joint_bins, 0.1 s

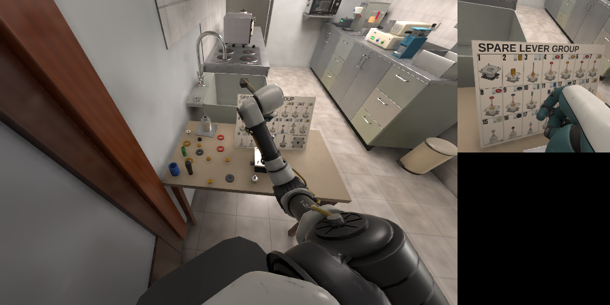R joints 30 28 113 2 -107 70, 513 -413 266, 33 15 -93, 39 -92 -1, 28, tips 15 17 110, 16 77 110, 6 44 72, -10 40 65, -21 39 58. Torso joints 333. Base. Head -29 46. Camera 85 -43 672, 58 -33 -75, -48 -88 2

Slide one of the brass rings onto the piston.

123 123 121 125 141 126 72 128 130 128 128 126 127 128 128 126 128 128 126 128 128 127 128 128 128 128 128 128
